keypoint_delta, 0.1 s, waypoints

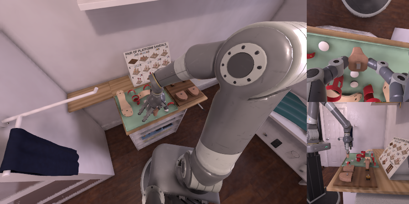R 14 656 392, -4 100 -2, -84 -4 -54, 35, tips 0 -30 175, 30 110 169, 0 28 177, -30 109 169. Camera 757, 0 82 57, 100 0 0

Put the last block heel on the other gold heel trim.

R499496501489498491512500506t500510497i500493504m500483495r500495503
